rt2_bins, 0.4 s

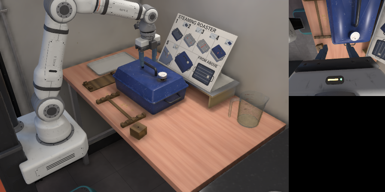R 538 -58 1136, 0 0 -100, 100 3 0, 62. Base. Camera -194 -1014 1781, 49 66 -57, 80 -60 -2

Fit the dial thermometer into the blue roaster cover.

1 128 128 128 128 128 128 111 128 128 128
